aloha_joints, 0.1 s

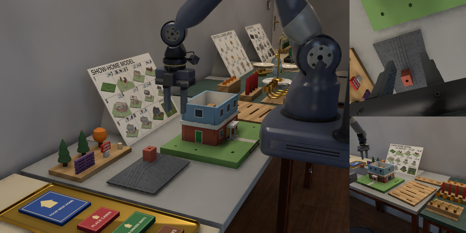R joints -19 34 102 0 44 -70, 429 126 180, 0 0 -100, -100 2 0, 41. Torso joints 591. Base. Camera -77 1117 509, 44 -85 -30, -89 -45 -1
[-0.327, 0.587, 1.782, 0.000, 0.776, -1.229, 0.37, 0.591, 0.000, 0.000, 0.000]

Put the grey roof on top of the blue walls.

[-0.437, 0.689, 1.655, 0.010, 0.795, -1.125, 0.37, 0.590, 0.000, 0.000, 0.000]
